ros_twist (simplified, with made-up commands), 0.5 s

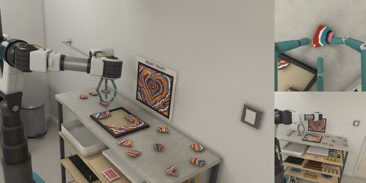R 526 -186 45, 0 -1 -100, 99 -13 0, 52, tips 0 -32 200, 28 17 200, -28 16 199. Base. Camera -549 -1445 792, 68 63 -38, 70 -72 6

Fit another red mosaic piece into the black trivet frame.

twist: {linear: {x: 0.002, y: 0.011, z: -0.003}, angular: {x: 0.00, y: 0.00, z: 0.06}}
gripper: {position: 0.052}
thumb: {thumb_x: 0.000, thumb_y: 0.000, thumb_z: 0.000}
index: {index_x: 0.000, index_y: 0.000, index_z: 0.000}
middle: {middle_x: 0.000, middle_y: 0.000, middle_z: 0.000}
cmd_vel: {linear: {x: 0.000, y: 0.000}, angular: {z: 0.000}}
